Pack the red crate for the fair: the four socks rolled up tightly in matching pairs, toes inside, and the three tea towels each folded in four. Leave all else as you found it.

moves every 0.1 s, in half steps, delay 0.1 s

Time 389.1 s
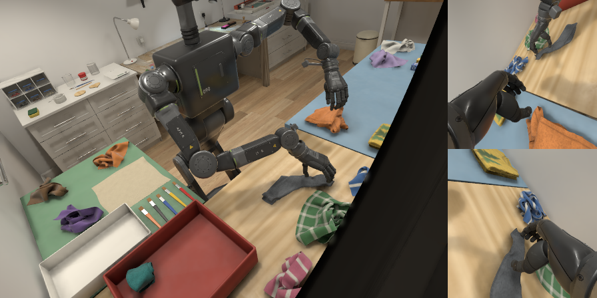C540 R553696421504600498596495473062t515509624i521586626m504586625r487586622l473588609e450652408 L585664492501600493494507600039t515481624i521426626m504426625r487425622l473424609e557587585

Rt500505500i500498500m500499500r500495500l500497500
R497498501t500501500i500500499r500499500l500499500
Rt500501500i500500499m500499500r500498500l500499500
Rt500505500i500497500m500498500r500498500l500499500
R498496499t500502500m500497500
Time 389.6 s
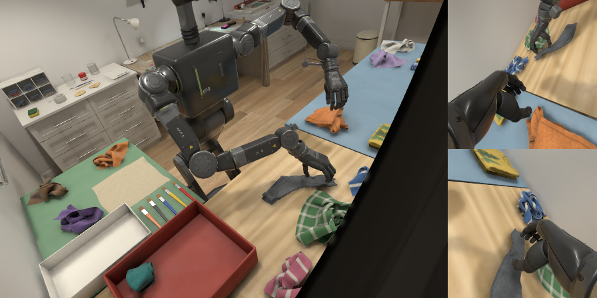C540 R553696422504600498596495473058t515512624i521585625m504584625r487583622l473584609e450652408 L585664492501600493494507600039t515481624i521426626m504426625r487425622l473424609e557587585

Rt500504500m500499500
Rt500499500l500499500
R498502499501500503500m500499500r500497500l500497500
R498506499503500507500t500505500i500497500m500498500r500496500l500495500
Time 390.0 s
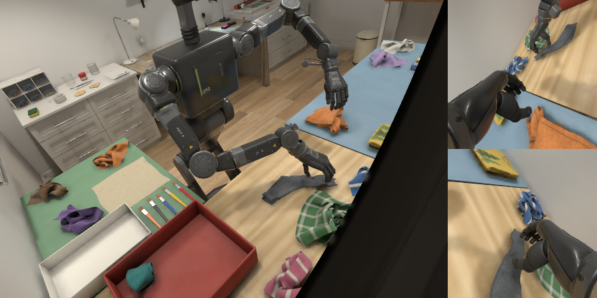C540 R553696422504600498596495473052t515515624i521581625m504582625r487581622l473583609e450652408 L585664492501600493494507600039t515481624i521426626m504426625r487425622l473424609e557587585

R500506500504500509500t500503500m500497500r500497500l500496500
R500506500503500511500t500504500i500495500m500495500r500497500
R501510498502500508500i500496500m500495500
R499516497501500505500i500499500m500499500
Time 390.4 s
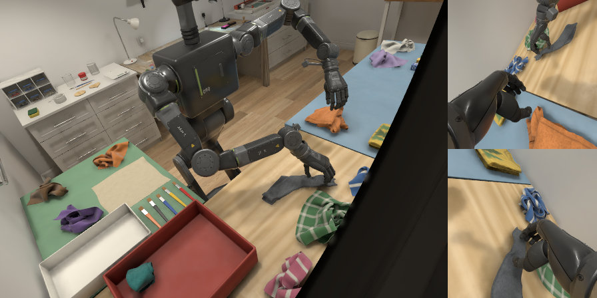C540 R553697422498600500596502473046t515518624i521578625m504579625r487577622l473578609e453650409 L585664492501600493494507600039t515481624i521426626m504426625r487425622l473424609e557587585

R500518500t500509499i500496499m500499499
R500520500501500503500t499500500i500499500m500499500r500499500l500498500
R501514498t500504500i500496500m500497500r500495500l500495500
Rt501509499i500494500m500495500r500494500l500494500
